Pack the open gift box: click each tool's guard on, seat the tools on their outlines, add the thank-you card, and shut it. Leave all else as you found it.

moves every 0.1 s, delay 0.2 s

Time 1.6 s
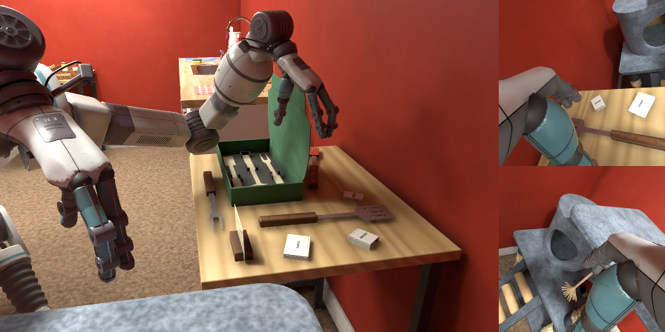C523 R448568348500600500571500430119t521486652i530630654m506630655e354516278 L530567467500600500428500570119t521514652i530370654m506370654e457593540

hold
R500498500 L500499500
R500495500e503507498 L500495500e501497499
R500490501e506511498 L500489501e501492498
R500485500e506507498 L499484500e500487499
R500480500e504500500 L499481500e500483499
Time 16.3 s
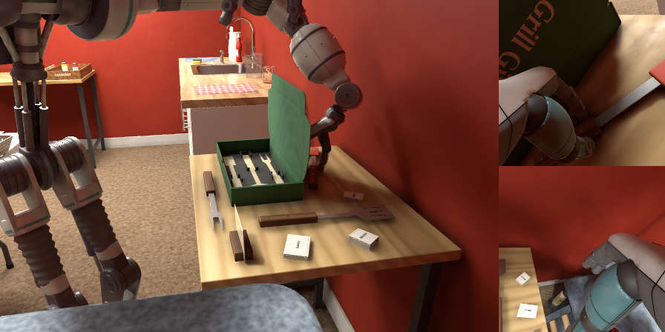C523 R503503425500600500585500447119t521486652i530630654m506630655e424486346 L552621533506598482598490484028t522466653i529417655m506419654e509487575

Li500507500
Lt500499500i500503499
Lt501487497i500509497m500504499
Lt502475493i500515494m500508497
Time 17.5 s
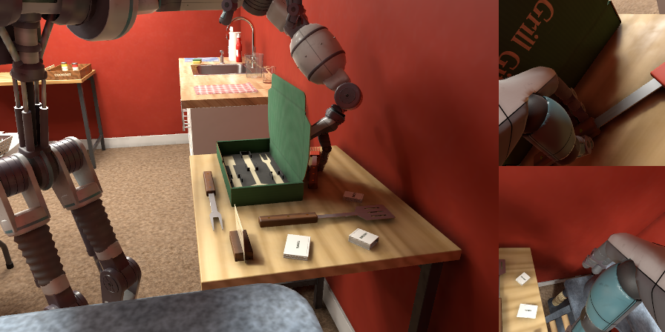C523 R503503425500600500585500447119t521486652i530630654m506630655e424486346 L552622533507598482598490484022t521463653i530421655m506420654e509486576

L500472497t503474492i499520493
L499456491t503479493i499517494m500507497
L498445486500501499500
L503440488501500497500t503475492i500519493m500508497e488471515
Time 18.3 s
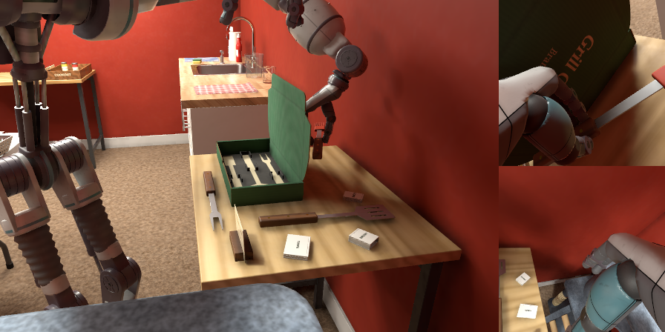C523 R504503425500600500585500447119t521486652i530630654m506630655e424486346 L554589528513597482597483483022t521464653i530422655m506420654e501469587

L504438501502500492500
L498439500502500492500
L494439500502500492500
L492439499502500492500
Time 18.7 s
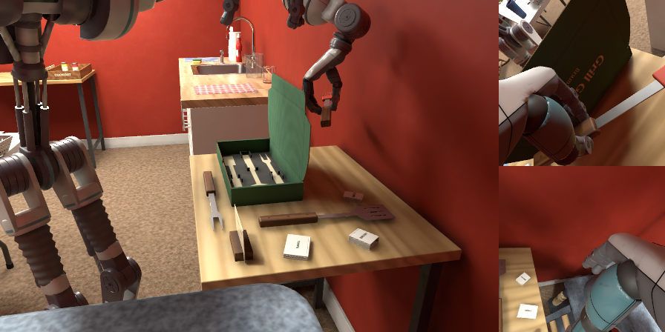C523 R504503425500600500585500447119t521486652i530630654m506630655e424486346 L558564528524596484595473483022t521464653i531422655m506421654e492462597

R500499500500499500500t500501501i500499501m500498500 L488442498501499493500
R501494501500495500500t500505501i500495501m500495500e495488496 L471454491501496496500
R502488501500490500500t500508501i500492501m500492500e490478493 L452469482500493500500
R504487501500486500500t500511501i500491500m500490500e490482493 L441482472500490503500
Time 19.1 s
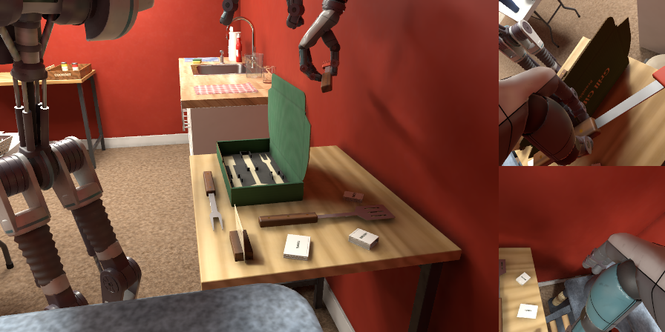C523 R504503425500600501585500448119t521487652i530629654m506629654e423484346 L554539528535592485591462483022t521464653i531422655m506421654e484460606

R505491502501484501500t500512501i500495499m500489500 L439489464499488505500
R508498503501481501500i500497498m500489500 L441498455499486505500
R511502503501479501500i500496499m500489500 L445504449498485505500
R512508503501478500500t500501498i500493499m500489500 L448511444498484506500t505470490
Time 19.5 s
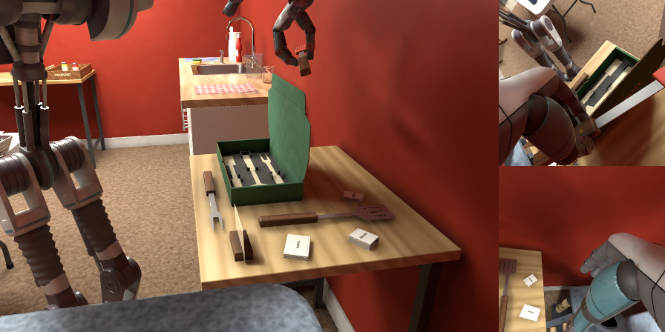C523 R505499426498600500594502466096t521501656i530616655m506617654e420481343 L530532516535593490594465497022t521464653i531422655m506421654e481459608

R512513504501478500500t500504499i500491500m500489500 L451515441497483506500
R512518506500477500500t500508500i500490500m500489500e501527499 L454520439496483506500
R513522507500476501500t500510500i500489500m500489500e502529501 L458524438495482506500
R514529507501475501500t500511500i500489500m500489500 L465529438494482506500
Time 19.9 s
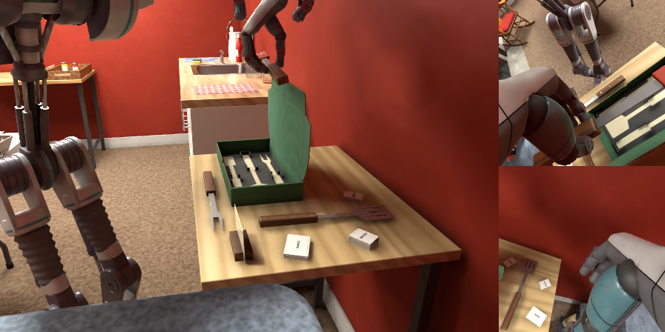C523 R510502428497600500600503497080t522505653i530608655m506603654e420488342 L509536494531595497593470520022t522464653i531422655m506421654e487448596

R514532506501475501500t500510500i500489500m500495500 L472530439494482505500
R513539505500476501500t500510500i500494500m500495500 L478534442494483505500
R512544505500477500500t500510500i500495500 L485536445494483504500
R511548505500478500500t500501500m500498500 L494538451494483503500
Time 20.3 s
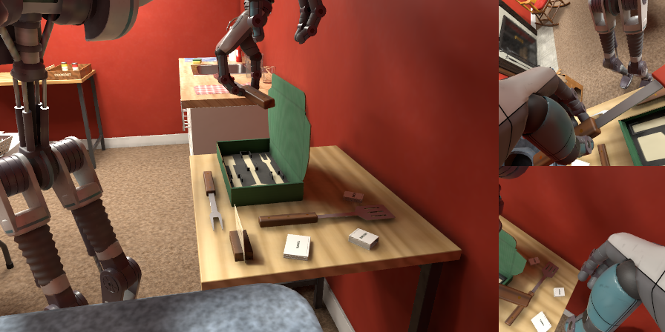C523 R516514431496600499594505532055t522517654i530594655m506592655e421500344 L495547469526597499587477545022t522464653i531422655m506421654e497440575

R510553505500479501500t501510498i500489498m500495499 L502538457494484503500e520505455
R509557505500480501500t500501500i500498500m500499500e500531507 L512538466494486503500e518512463
R508562505500482500500t500503500i500499500e498532507 L522539474495487502500
R505567503500485500500i500504501m500502501e495535507 L535538485495488501500
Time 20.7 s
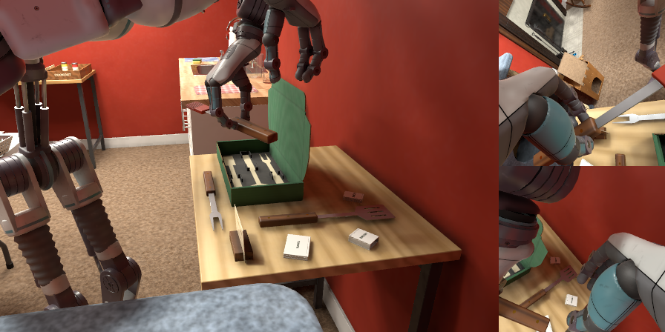C523 R520535432495600496580506560041t522526653i530586654m506588654e421513347 L493562450522598499575484565022t522464653i531422655m506421654e505441555

R503566502500488500500e494535507 L541534493496490501500
R501544501500493500500i500501500m500501500e496523504 L530523499497494501500
R500516501e498508502
R499499500
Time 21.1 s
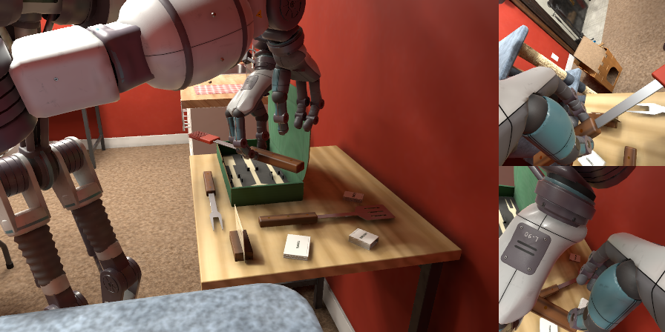C523 R522562433495600495566506575043t522526653i530589655m506589655e420526349 L506576445520598498564489576022t522464653i531422655m506421654e511451552

L498500499
hold
hold
R502501500 L502501499
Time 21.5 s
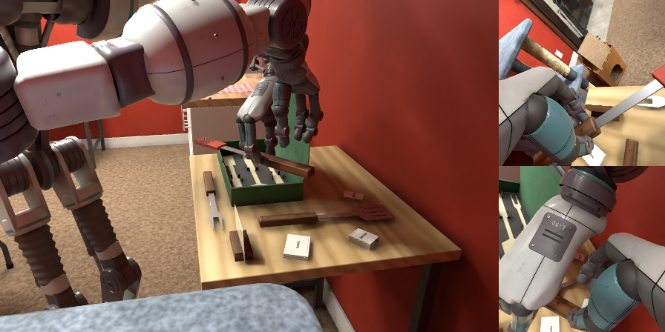C523 R522563433496600495565506576043t522527653i530589654m506589655e419526350 L507577445520598497563490577022t522464653i531422655m506421654e511452552

L501501499
hold
R500499500
hold
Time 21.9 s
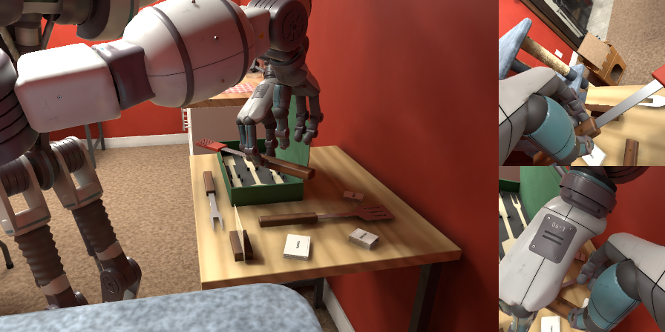C523 R522563433496600495565506576043t522527653i530589654m506589655e420526350 L508578444520598497563490577022t522464653i531422655m506421654e511452552

hold
R495509501499500499500
R490518501498500498500
R488522501498501497500
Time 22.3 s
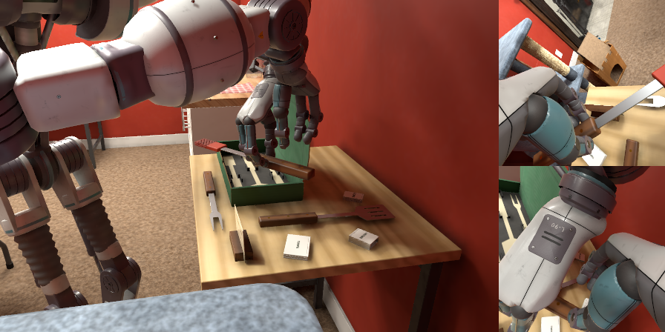C523 R522563433496600495565506576043t522527653i530589654m506589655e419526349 L508578444520598497563490577022t522464653i531422655m506421654e511452552

R490519499
R494517500
R497517500t500502500i500499500m500498500 Lt506470489i498521492m500509496
R500514499t500505500i500496500m500495500
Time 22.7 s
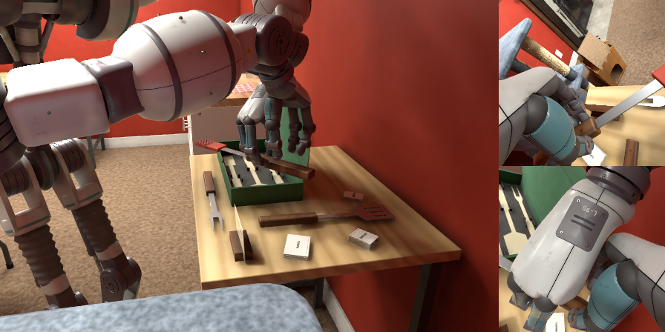C523 R518572433499600493566506575043t522527653i530589654m506589655e415531348 L507578444520598497563490577022t522464653i531422655m506421654e511452552

R500512499m500495500
Rt500505500i500495500m500499500
Rt499504500i500495500m500501500
R500500499t499504500i500501500
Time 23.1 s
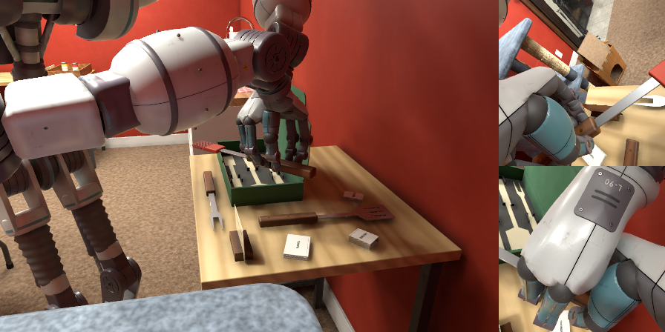C523 R518577433499600493566506575035t522531653i530586654m506586655e414534348 L508578444520598497564490577022t522463653i529421655m506421653e511452552

Rt500504500i500501500 Lt505471490
Rt500504500
Rt500504500
Rt500504500
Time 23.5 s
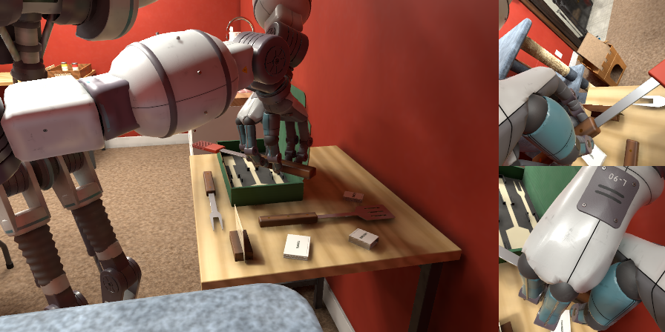C523 R518577433499600493566506575031t521536653i530586655m506587655e414534348 L508578444520598497564490576022t522463653i529421655m506421653e511452552

Rt500504500
Rt500504500
Rt500499500i500498500m500499500
R500499500t501510496i500491498m500495498
Rt502521492i500483496m500491497
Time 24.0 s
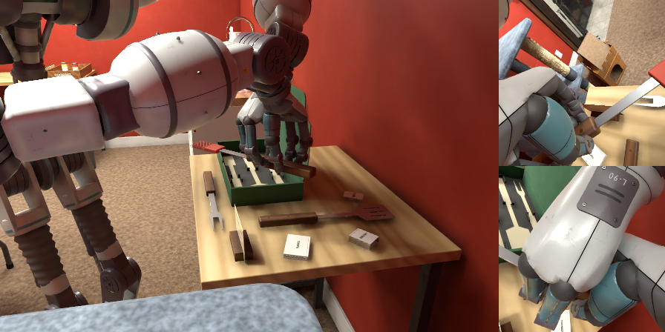C523 R518577433499600493566506575027t521540654i530587655m506588655e414534348 L508578444520598497564490577022t522463653i529421655m506421653e511452552

R499499500t503529488i500479493m500489496 Lt504471490
Rt503528489i500480494
hold
hold
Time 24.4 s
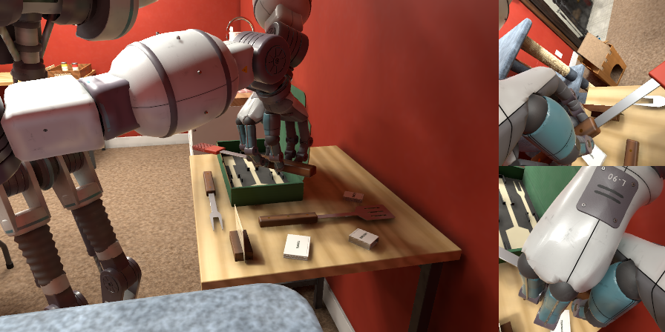C523 R518577433499600493566506575023t522542652i530584654m506586654e414534348 L507578444520598497564490576022t522464653i529421655m506421653e511452552

Lt502485496i500511497m500504499
Lt499500500i500501500m500501500
Lt500501500i500499500m500499500
hold
Lt500500499i500499500m500499500
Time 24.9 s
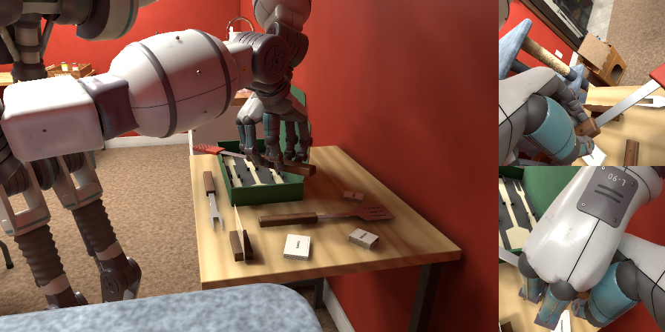C523 R518577433499600493566506575023t522542652i530584654m506586654e414534348 L507578444520598497564490577025t522466653i529420655m506420654e511452552

Lm500499500
Lt500504500i500495500m500495500
Lt500509500i500490499m500490500
Lt499507501i501491499
Li501496500m500496501
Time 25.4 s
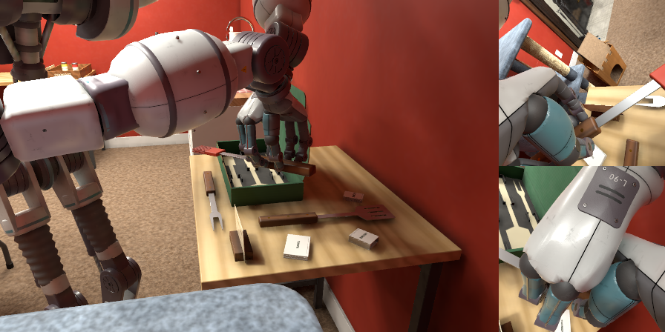C523 R517577433499600493566506575023t522542652i530584654m506586654e414533348 L508578444520598497563490577031t522468652i529416655m506416654e511452552

Li501500500
hold
L499497500i500501500
R500500500500500500500 L496490502
L493483504
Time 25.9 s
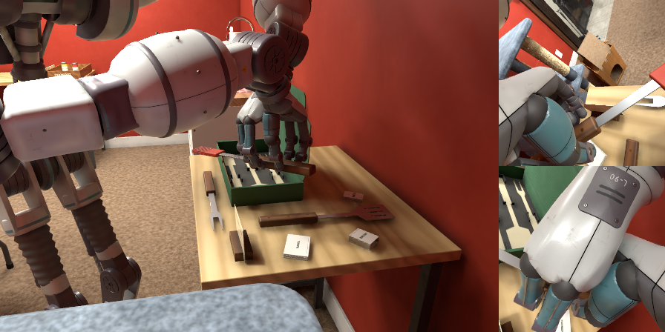C523 R518577433499600493566506575023t522542652i530584654m506586654e414533348 L508578444520598497563490577043t521474653i530410654m506410655e511452552

L490479506
L485476509
L481474513
L482478512
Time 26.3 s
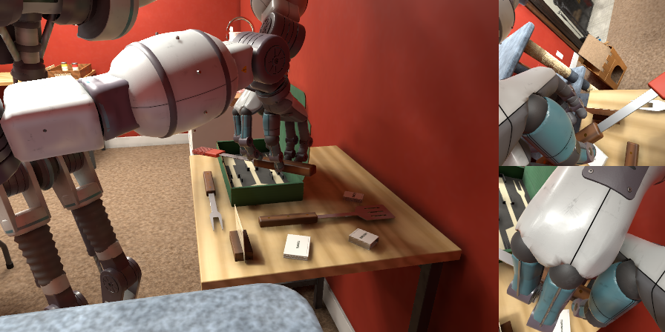C523 R518577433499600493566506575023t522542652i530584654m506586654e414534348 L504571446520598497563490577043t521474653i530411655m506410655e507446556

L490488507
hold
R501500500
hold
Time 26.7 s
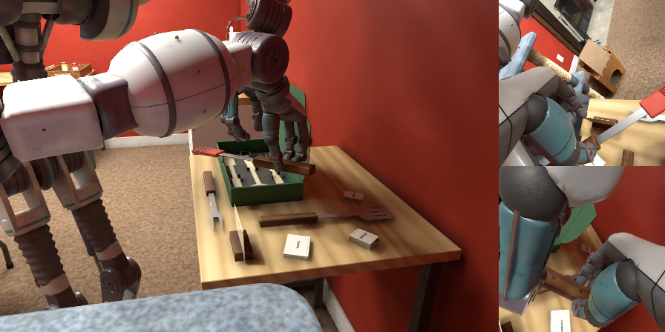C523 R517577433499600493566506575023t522542652i530584654m506586654e414534348 L499563450520598497563490577043t521474653i530411655m506410655e504442561

hold
hold
L498498501
hold
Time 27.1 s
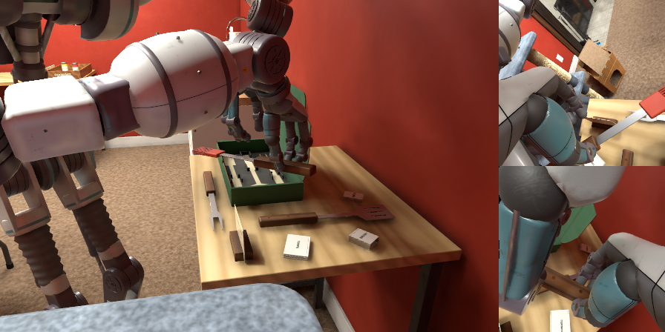C523 R518577433499600493566506575023t522542652i530584654m506586654e414533348 L499563450520598497563490577043t521474653i530411655m506410655e504443561

hold
hold
hold
B503497500
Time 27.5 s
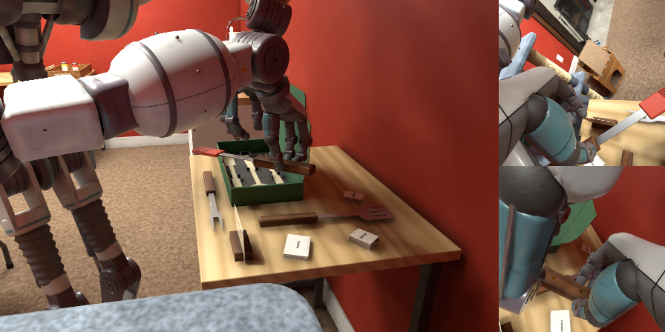C523 R518577433499600493566506575023t522542652i530584654m506586654e414533348 L499563450520598497563490577043t521474653i530411655m506410655e504442561

B508491500
B514484500
B520478500
B524473500
B528469500
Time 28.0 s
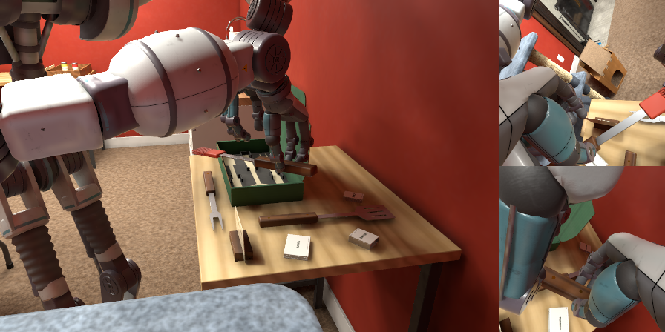C523 R518577429499600492566506575023t522542652i530584654m506586654e415533341 L499563445520598496563490577043t521474653i530411655m506410655e505442554

B530466499
B532464499
B533463500
B533463500
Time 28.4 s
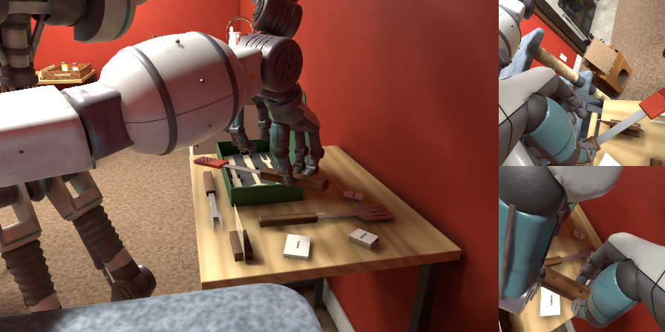C523 R522577410499600493566506575023t522542652i530584654m506586654e418533323 L503563427520598497564490577043t521474653i530411655m506410655e509442536

B531464500
B529467499
B526471500
B522476500
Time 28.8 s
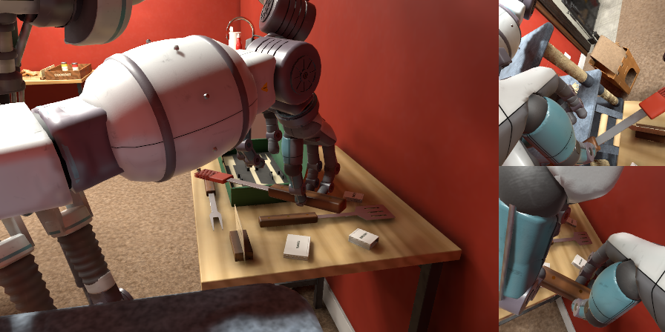C523 R525577390499600493566506575023t522542652i530584654m506586654e421534303 L506563406520598497564490576043t521474653i530411655m506410655e512442516

B517481500
R500499502 B512487500
Rt503527490i499480494 B506493500
hold
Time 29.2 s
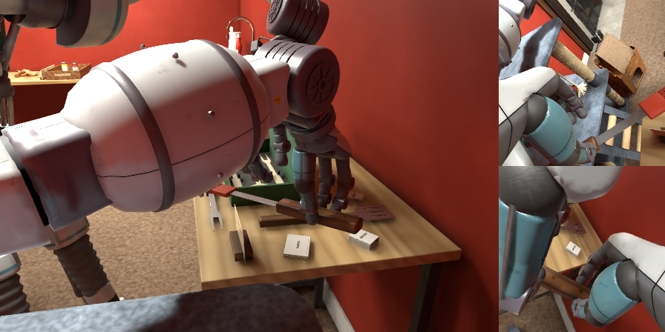C523 R527577377499600493566506575023t522542652i530584654m506586654e423534292 L508563394520598497564490576043t521474653i530411655m506410655e514442505

hold
hold
hold
hold
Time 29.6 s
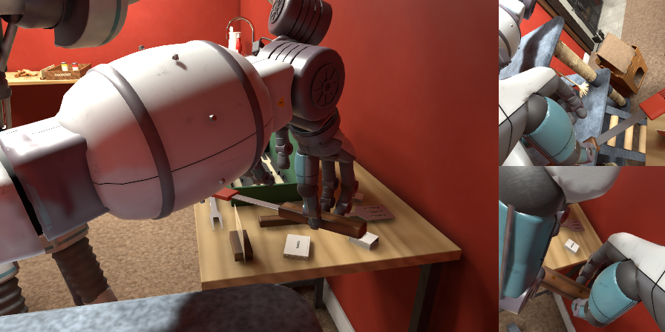C523 R527577376499600493566506575023t522542652i530584654m506586654e423533291 L508563393520598497564490576043t521474653i530411655m506410655e514442504

hold
hold
hold
hold
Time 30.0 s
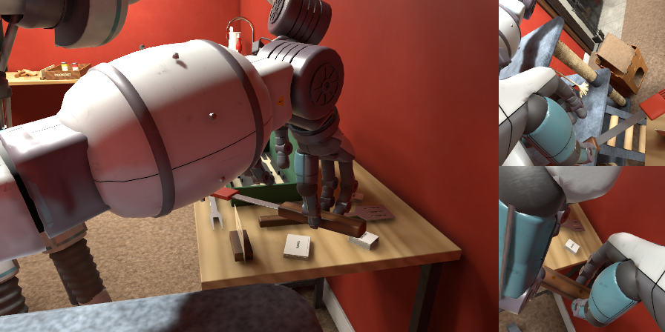C523 R527577376499600493566506575023t522542652i530584654m506586654e423533291 L508563393520598497564490576043t521474653i530411655m506410655e514442504

hold
R500497499 L501483500500494500500t500502500i500498500m500498500
R499495498 L503466501500488501500t500505500i500494500m500495500
R498492498 L504456502500484501500t500509500i500491500m500491500
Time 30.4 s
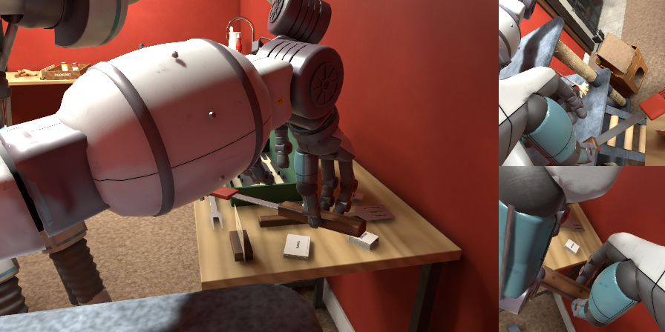C523 R527577376499600493566506575023t522542652i530584654m506586654e423533291 L508563393520598497563490577043t521474653i530411655m506410655e513441505

R496494498 L505461505500482501500t500509500i500491500m500491500e475463508
R497494496 L509465507500480501500e472460505
R497494494 L512467508500479501500e472465508
R496495494 L514472509500477502500e476476511
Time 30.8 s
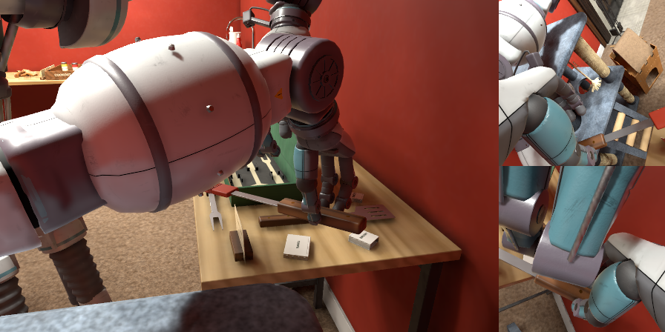C523 R526574375499600493566506575023t522542652i530584654m506586654e422532290 L510546394519598501543491590061t521483653i530401655m506401655e503426509

R496494494 L516473510500475501500t500501500e476478511
R496494493 L518477512500474501500e476477507
R495494492 L518479512499473501500e476475503
R494494491 L519483513499472501500e476474498
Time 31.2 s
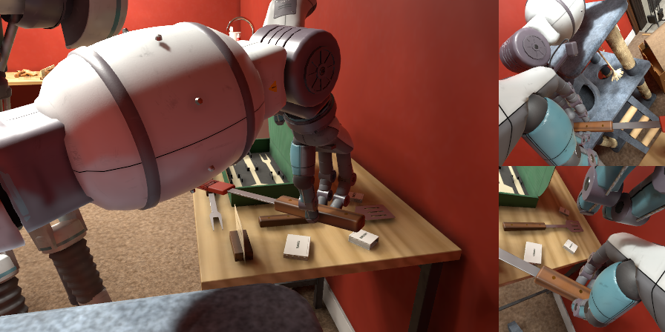C523 R525572373499600493566506575023t522542652i530584654m506586654e421531288 L516534398515599506511492599064t521484653i530400655m506399655e493416514

R494494490i499479493m501491498 L520486513499472501500e476472493
R494497490 L522492515499471501500e480478492
R495495489 L523494515499470500500e488489500
R494496490 L524497517499469500500e499506512
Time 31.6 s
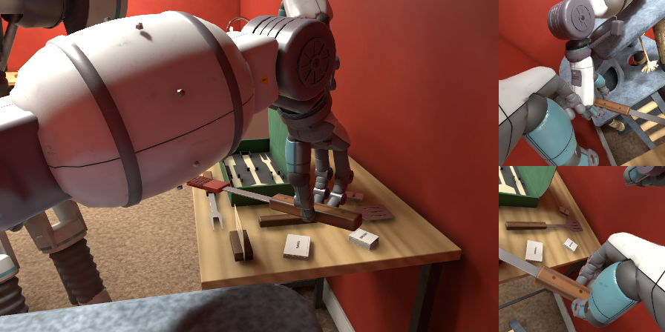C523 R522570369499600493566506575023t522542652i529584654m506585654e417530285 L524528404509599509472494596065t521485653i530400655m506399655e484407514

R494496491 L524500517499469500500e511523522
R493498491 L525505518498469500500e518534525
R494496489 L526509518498468499500e516526514
R494497489 L525513517498468499500
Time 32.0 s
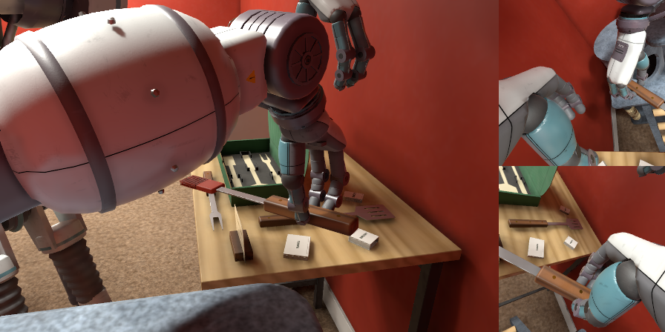C523 R520569365499600493566506575023t522542652i529584654m506585654e414529283 L533527411503599510434494575065t521485653i530400655m506399655e487415521

R493498488 L523517515499469499500
R493498488 L522520515499469499500
R493498489 L522525516499470499500
R494499491 L522530517499470499500e524520488
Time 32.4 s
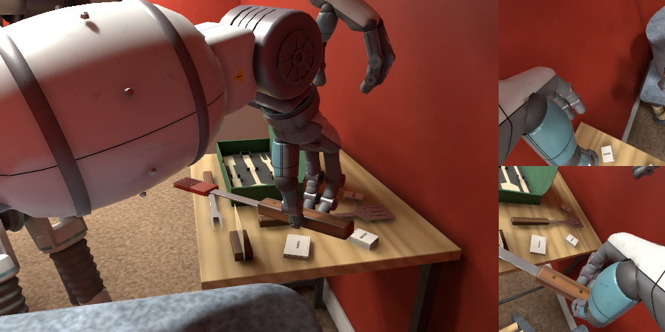C523 R517567360499600493566506575023t522542652i529584654m506585654e410528280 L544532417499600507408496539065t521485653i530400655m506399655e492419519

R495499491 L522534517499471499500e528528487
R495501492 L520539515499471499500e528525481
R495501492 L519542513500472498500
R494501491 L516547511500474498500e530531475
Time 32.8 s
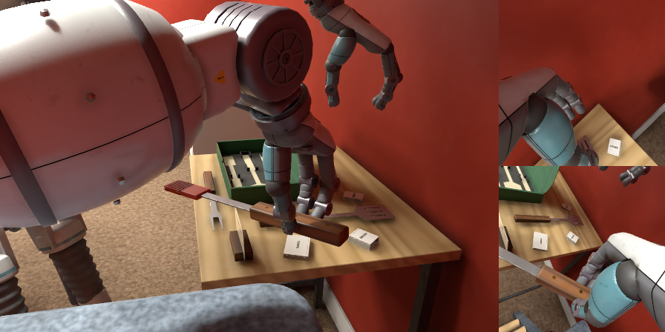C523 R514567356499600493566506575023t522542652i529584654m506585654e406528278 L553544424497600503400497497065t521485653i530400655m506399655e502427514

R495501491 L515551510500475499500e531539480
R496502494 L513557511500476499500e530539477
R497503496 L512560510500478499500
R497503496 L510564507500480498500
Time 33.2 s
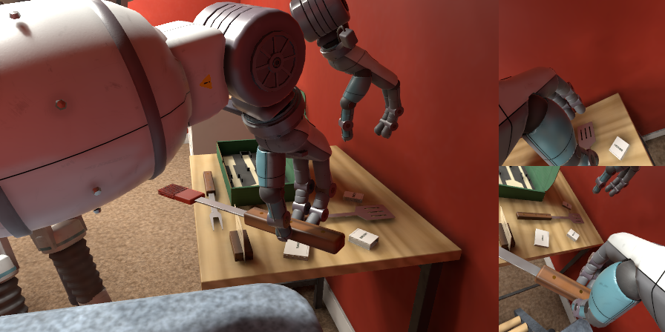C523 R512568353499600493566506575023t522542652i529584654m506585654e403528276 L560564428498600501408499461065t521485653i530400655m506399655e513441504

R497504496 L508568505500481498500
R498505497 L504573503499483498500
R499505498 L502571502499486499500
L501547502500492499500
